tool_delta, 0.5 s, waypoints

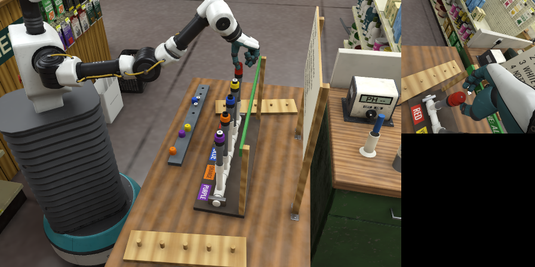R 128 612 1071, -1 100 0, 88 1 47, 29, tips 11 24 124, 24 67 125, 7 69 125, -10 40 66, -22 39 60. Base. Camera 906, -2 65 76, 100 3 0

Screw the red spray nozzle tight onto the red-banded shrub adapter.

R510489499500500496499t509502501i500501500m500500500l500500500 B500500501
